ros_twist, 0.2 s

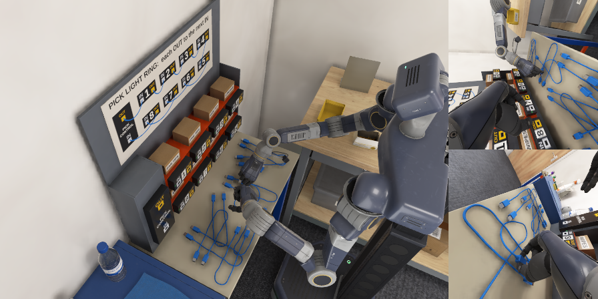R 510 -2 30, 37 4 -93, -11 99 0, 2, tips 13 35 123, 16 60 124, 7 45 63, -10 43 56, -22 42 51. L 461 221 212, 71 0 -71, 0 100 0, 16, tips 15 -25 124, 15 -68 125, 6 -44 74, -10 -40 66, -21 -39 60. Base. Camera 193 839 1280, 30 -58 -76, -89 -46 1

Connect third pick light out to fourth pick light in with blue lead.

right_twist: {linear: {x: 0.017, y: 0.022, z: -0.060}, angular: {x: -0.01, y: 0.00, z: 0.22}}
right_gripper: {position: 0.000}
right_thumb: {thumb_x: -0.005, thumb_y: -0.044, thumb_z: 0.019}
right_index: {index_x: -0.006, index_y: 0.036, index_z: 0.021}
right_middle: {middle_x: 0.000, middle_y: 0.000, middle_z: 0.000}
right_ring: {ring_x: 0.000, ring_y: 0.000, ring_z: 0.000}
right_little: {little_x: 0.000, little_y: 0.000, little_z: 0.000}
left_twist: {linear: {x: 0.000, y: 0.000, z: 0.000}, angular: {x: 0.00, y: 0.00, z: 0.00}}
left_gripper: {position: 0.016}
left_thumb: {thumb_x: 0.000, thumb_y: 0.000, thumb_z: 0.000}
left_index: {index_x: 0.000, index_y: 0.000, index_z: 0.000}
left_middle: {middle_x: 0.000, middle_y: 0.000, middle_z: 0.000}
left_ring: {ring_x: 0.000, ring_y: 0.000, ring_z: 0.000}
left_little: {little_x: 0.000, little_y: 0.000, little_z: 0.000}
cmd_vel: {linear: {x: 0.000, y: 0.000}, angular: {z: 0.00}}
